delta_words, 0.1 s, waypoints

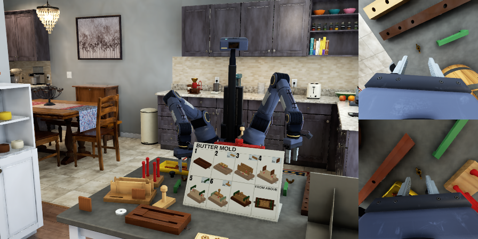R 28 599 1735, 0 100 0, -90 1 -43, 40. L 599 535 1699, 0 100 0, -77 0 -63, 56. Base. Camera 669, 0 18 98, 100 0 0

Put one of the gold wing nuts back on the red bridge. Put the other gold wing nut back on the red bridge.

R right 0 tipaway 0 L down 60 ccw 7 B500500500
